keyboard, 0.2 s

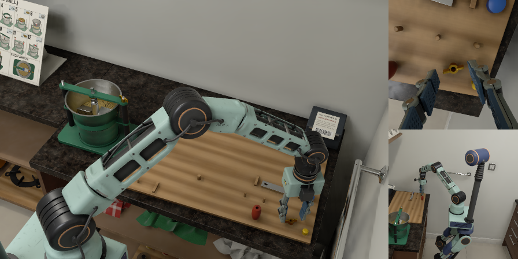R 313 1139 797, 0 100 0, 99 0 13, 49. Base. Camera 2013, 2 71 71, 100 -2 0

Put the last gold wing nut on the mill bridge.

> f10
